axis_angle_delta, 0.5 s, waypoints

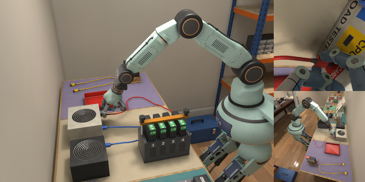R 638 -121 56, 42 -13 -90, 90 -5 43, 23, tips 0 28 103, 15 1 144, -15 2 145. Base. Camera 688 898 757, -18 -85 -49, -98 22 -2

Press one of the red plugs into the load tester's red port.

position: -0.6 -0.1 0.0; rotation: -0.10 0.99 0.03 0.8; gripper: 0.8; index: -1.5 0.0 -0.6; middle: 1.6 -0.2 -0.8
